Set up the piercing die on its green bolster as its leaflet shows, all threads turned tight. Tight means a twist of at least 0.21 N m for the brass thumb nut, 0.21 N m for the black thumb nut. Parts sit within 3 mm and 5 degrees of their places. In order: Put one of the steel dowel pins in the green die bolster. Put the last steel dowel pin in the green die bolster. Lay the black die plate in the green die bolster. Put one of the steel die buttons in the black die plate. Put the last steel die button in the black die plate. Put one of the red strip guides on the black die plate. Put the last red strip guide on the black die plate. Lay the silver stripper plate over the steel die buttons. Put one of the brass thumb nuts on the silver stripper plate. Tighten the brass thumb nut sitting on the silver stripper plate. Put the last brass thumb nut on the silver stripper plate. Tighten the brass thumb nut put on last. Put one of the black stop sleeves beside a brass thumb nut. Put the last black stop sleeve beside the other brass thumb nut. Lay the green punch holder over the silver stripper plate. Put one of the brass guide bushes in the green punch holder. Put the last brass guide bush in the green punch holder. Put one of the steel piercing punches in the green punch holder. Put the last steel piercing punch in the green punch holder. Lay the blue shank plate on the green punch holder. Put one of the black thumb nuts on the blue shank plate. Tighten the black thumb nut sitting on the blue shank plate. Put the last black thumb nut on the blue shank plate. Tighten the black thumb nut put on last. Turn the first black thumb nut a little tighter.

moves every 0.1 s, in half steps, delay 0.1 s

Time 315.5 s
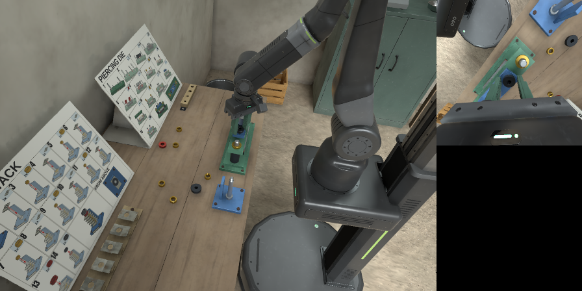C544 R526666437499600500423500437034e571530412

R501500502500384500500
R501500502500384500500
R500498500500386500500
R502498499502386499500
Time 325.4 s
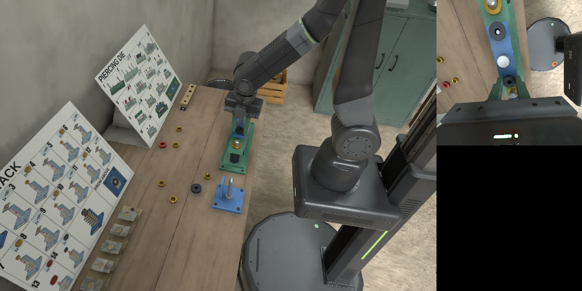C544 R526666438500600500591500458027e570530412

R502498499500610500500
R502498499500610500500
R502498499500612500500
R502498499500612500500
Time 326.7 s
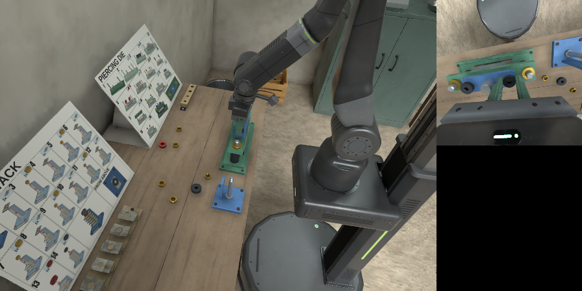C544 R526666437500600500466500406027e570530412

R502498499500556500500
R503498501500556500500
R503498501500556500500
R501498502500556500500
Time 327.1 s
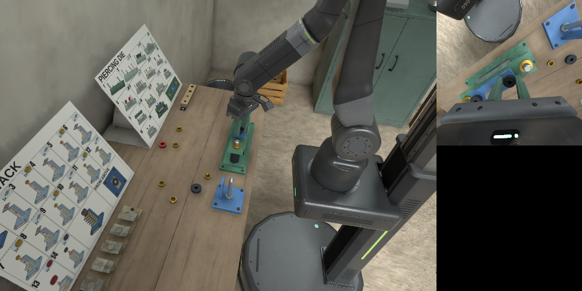C544 R526666437500600500435500424027e570530412

R501498502500556500500
R501498502500556500500
R501498502500554500500
R501498502500542500500
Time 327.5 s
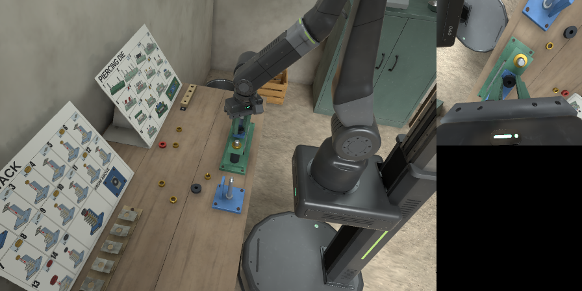C544 R526666437500600500410500457027e570530412

R502500499500484500500
hold
hold
hold
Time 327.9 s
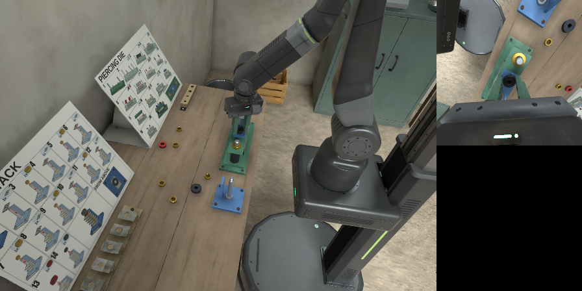C544 R526666437500600500406500465027e570530412

hold
R502500499500538500500
R502500499500578500500
R501500502500594500500
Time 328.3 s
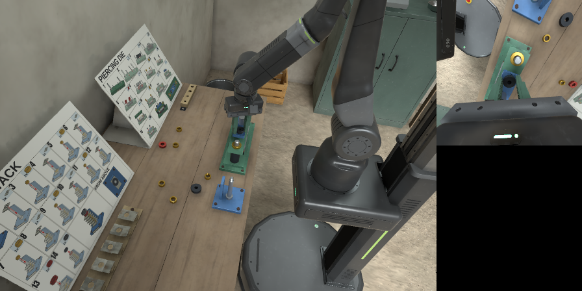C544 R526666437500600500402500482028e570530412

R501498502500594500500
R502498499500594500500
R502498499500594500500
R503500501500594500500
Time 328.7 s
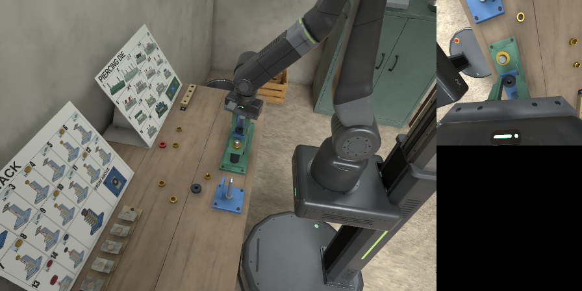C544 R526666437499600500413500549028e570530412

R503500501500588500510
R502500499499556498507
R502500499500522500500
hold
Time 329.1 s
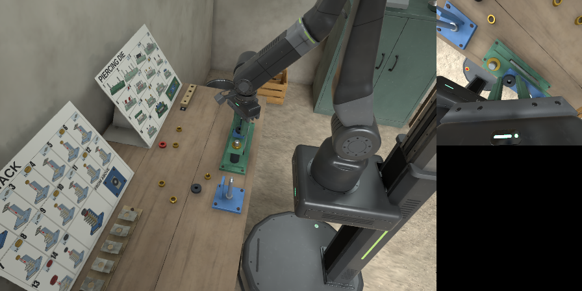C544 R526666438500600499446500584027e570530412

R500500500500500500500
R500498500
R500496500
R502482499
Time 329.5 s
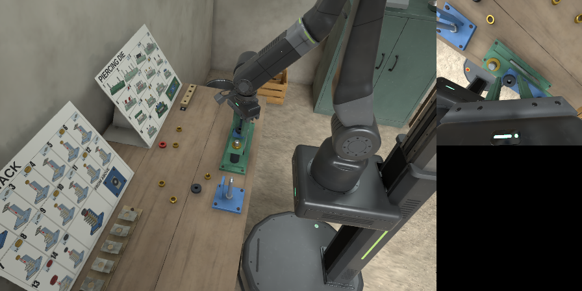C544 R526666438500600499448500585035e570530412

R501466502500494500500
R504456510500476500500
R506458520500456500500
R507468526500442500500
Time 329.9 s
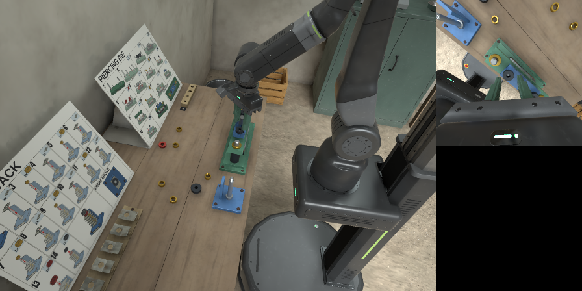C544 R527659439500600499438500578035e576528411

R507480529500434500500
R508490531500430500500
R508496531500430500500
R508498531500430500500
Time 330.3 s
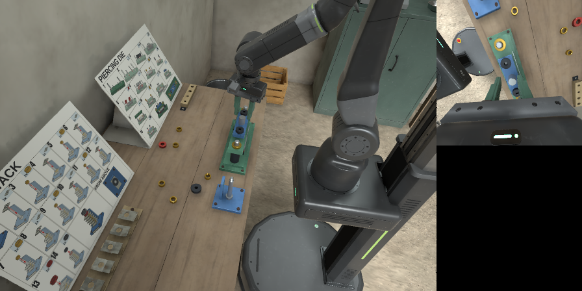C544 R528655445500600499408500539035e580527412

R508498531503430501500
R508498531503430501500
R508498528500430500500
R507502529500430500500
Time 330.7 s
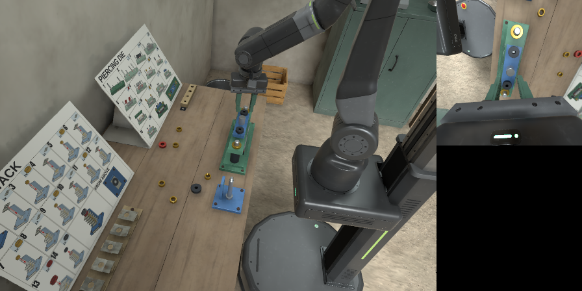C544 R530654452500600500401500488035e580528414

R508506531500430500500
R508516531500432500500
R507524526502438499500
R505536518502454499500
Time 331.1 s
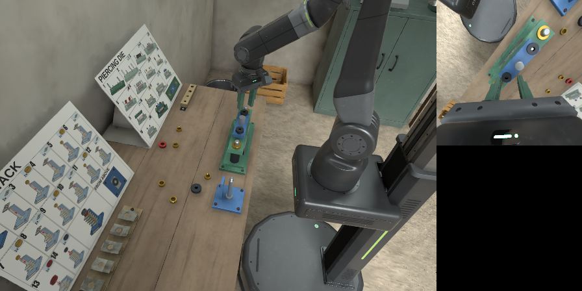C544 R531657459500600499419499441035e577529417

R504542510500472500500
R502536503
R501522502501498502465
R502510499
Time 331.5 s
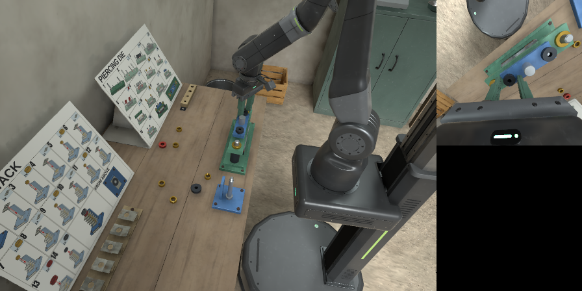C544 R531665461500600499431499428035e570531422

hold
hold
hold
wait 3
R502500499500520500500
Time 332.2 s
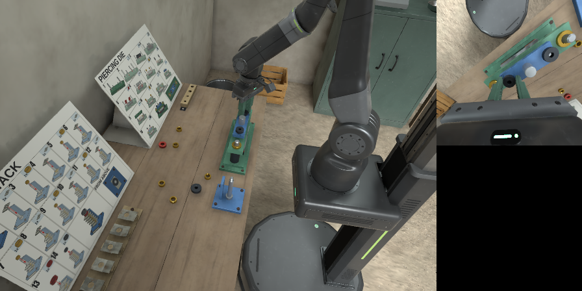C544 R532666461499600500431499428027e569531423

R502500499500542500500
R500500500500552500500
R500500500500550500500
R500500500500538500500
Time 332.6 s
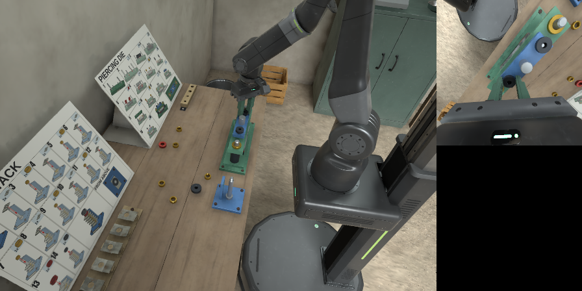C544 R532666461499600500413499451027e569531423

R501500502500524500500
R501500502500518500500
R501500502500518500500
R503500501500518500500
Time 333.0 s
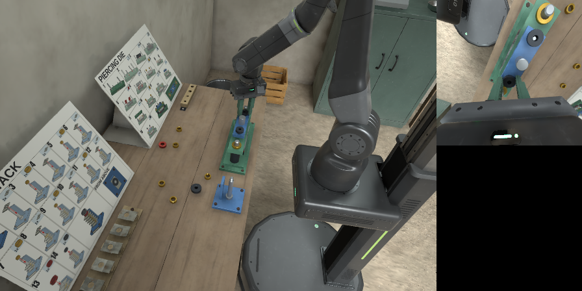C544 R531666461499600500406499467026e569531423

R503500501500520500500
R503500501502532499500
R503500501502546499500
R503498501500552500500
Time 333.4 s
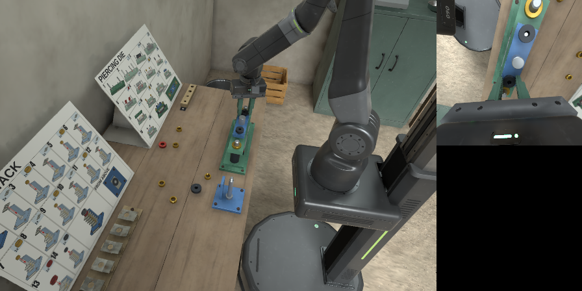C544 R531666461500600500401500486026e569531423

R503498501500552500500
R503498501500554500500
R503498501500554500500
R502498499500554500500
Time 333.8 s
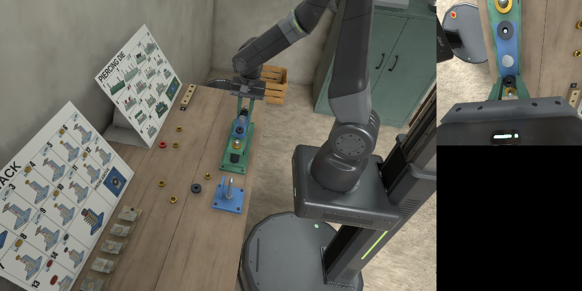C544 R531666461499600500403499524027e569531423

R502498499500550500500
R502500499500538500500
R502500499500526500500
R502500499500520500500
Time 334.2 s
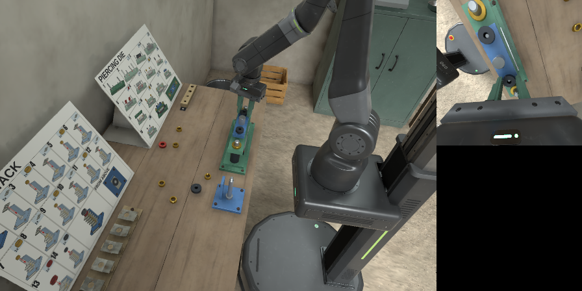C544 R531666461499600500415500553027e569531423

R502500499500518500500
R502500499500516500500
R502500499500518500500
R502498499500532500500
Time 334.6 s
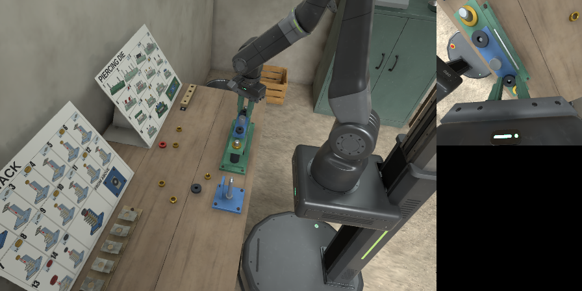C544 R531666461499600500423500564027e569531423

R502498499500546500500
R502500499500492500500
hold
hold
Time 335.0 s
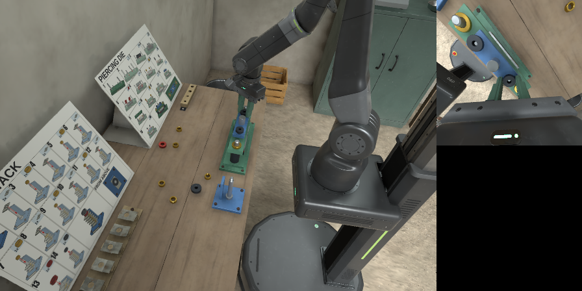C544 R532666461499600500427500569027e569532423

hold
hold
R501498497500538500500
R501498497500578500500
R502500499500596500500
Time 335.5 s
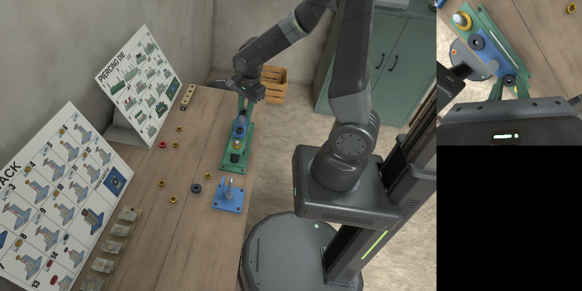C544 R531666461499600500434500575027e569531423

R502500499500598500500
R500498500500598500500
R500498500500590500510
R500498500500558500507
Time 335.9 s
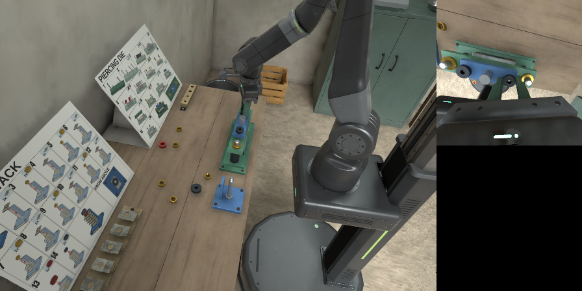C544 R532666461500600500499500600028e569532423

hold
hold
hold
R502500499
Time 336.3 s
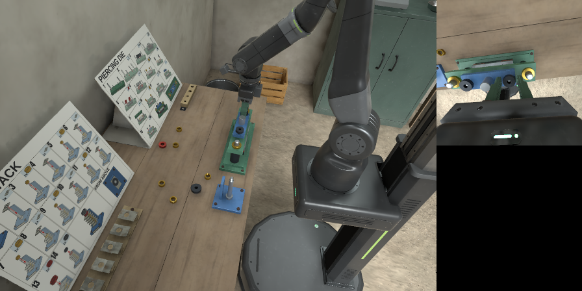C544 R531666461500600500524500597035e569532423

R502498499
R502486499
R502470499
R501448497
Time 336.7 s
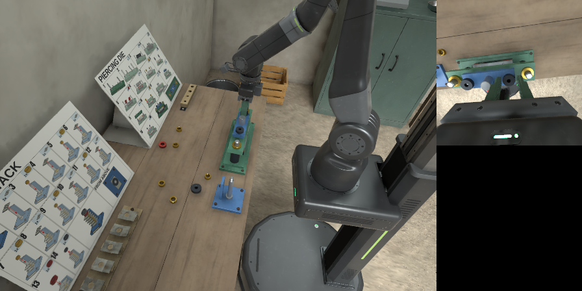C544 R531664461500600500524500597035e570531422

R499428498
R502412499
R502404499500500500540
R502408499500500500540
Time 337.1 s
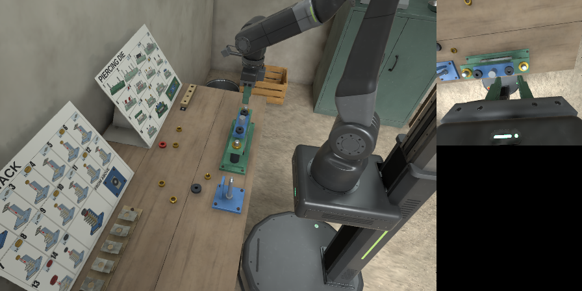C544 R531650461499600500524500597035e581528416

R500420500500500500540
R500442500500500500540
R499462498499500498540
R499480498499500498540
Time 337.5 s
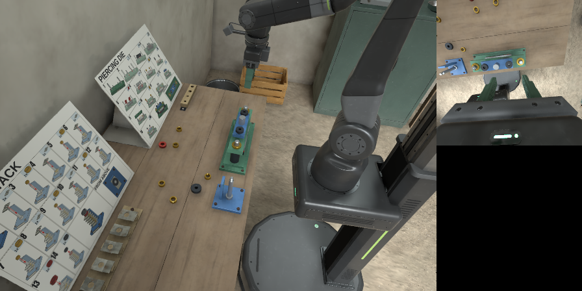C544 R532632461499600500524500597066e592526410

R500494500500500500535
hold
hold
hold
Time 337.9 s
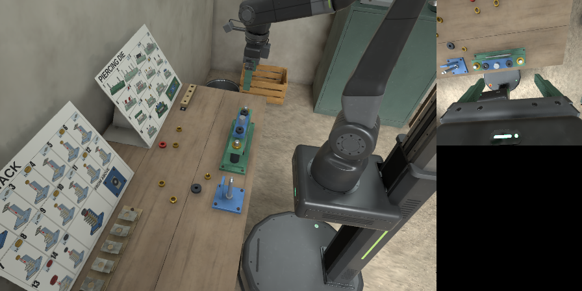C544 R532631461499600500524500597110e593526410

hold
hold
hold
R499500498
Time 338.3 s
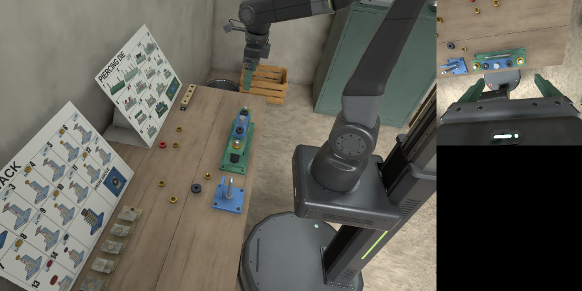C544 R532631461499600500524500597110e593526410

hold
hold
R500500500
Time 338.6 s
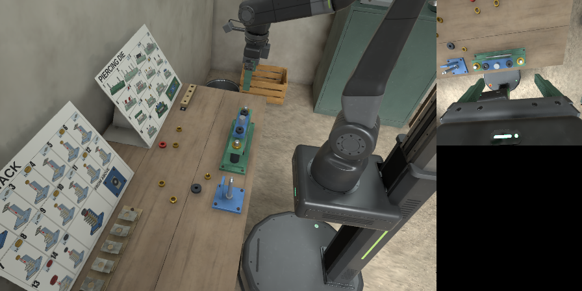C544 R531631461499600500524500597110e593526410

hold
hold
hold
hold
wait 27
done
